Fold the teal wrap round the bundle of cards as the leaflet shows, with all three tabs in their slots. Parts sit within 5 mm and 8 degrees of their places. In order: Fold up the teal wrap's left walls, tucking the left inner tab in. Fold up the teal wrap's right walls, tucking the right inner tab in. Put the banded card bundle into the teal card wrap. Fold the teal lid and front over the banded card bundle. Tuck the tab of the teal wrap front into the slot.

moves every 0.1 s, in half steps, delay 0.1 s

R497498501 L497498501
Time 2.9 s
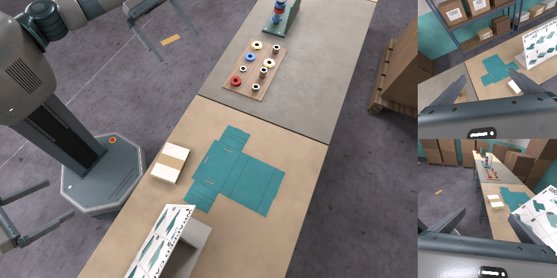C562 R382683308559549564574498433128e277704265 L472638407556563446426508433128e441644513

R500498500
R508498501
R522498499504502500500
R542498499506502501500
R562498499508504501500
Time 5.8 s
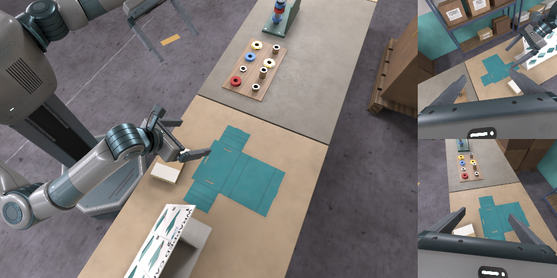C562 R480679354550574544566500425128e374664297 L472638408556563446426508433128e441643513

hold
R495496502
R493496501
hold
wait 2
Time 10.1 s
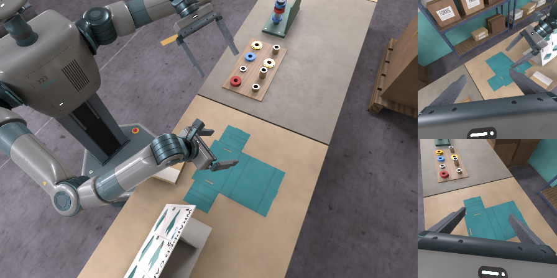C562 R504700354555574538557500418128e391684310 L502660408549563440419508442128e483663517

R497552501e503556503 L496554500e501558498
R496552500e505556504 L496554500e502560496
R496546500e505552504 L496546500e502558495
R496534500e505542504 L496534498e504548491
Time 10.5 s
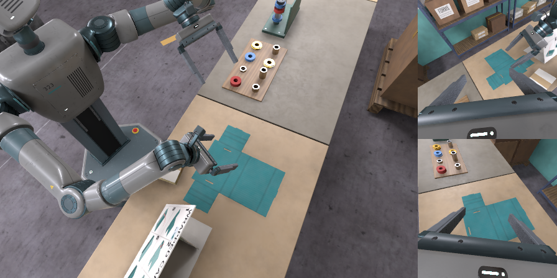C562 R504709354555574538557500418128e391693310 L502668408549563440419508442128e483672517

L496518498
hold
hold
hold
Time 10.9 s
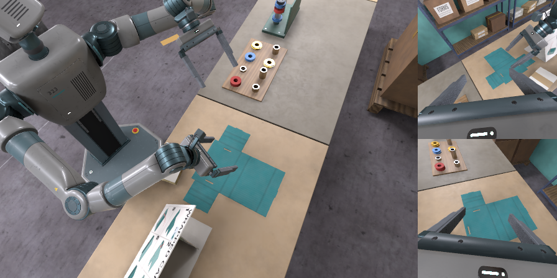C562 R504712354555574538557500418128e392698310 L502672408549563440419508442128e484677516

hold
R498500499
L498498499
L499496497498498499500
L503490493494498499500
L510486487489496500500
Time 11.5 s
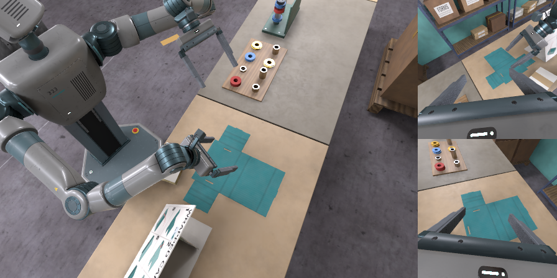C562 R504712354555574538557500418128e392699310 L502672408549563440419508442128e484677516

L517478481483492499500
L522470475477490497500e501506498
L527462468473488497500e502502496
L531456464467488494500e501504498
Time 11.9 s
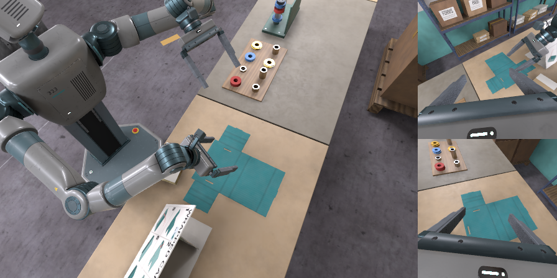C562 R504712354555574538557500418128e392699310 L505669406552558437421504439128e484678516

L537448461463488495500e501506498
L540440459457488494500e500508500
L540432459453490492500e501510498
L539424456449492491500e502510496
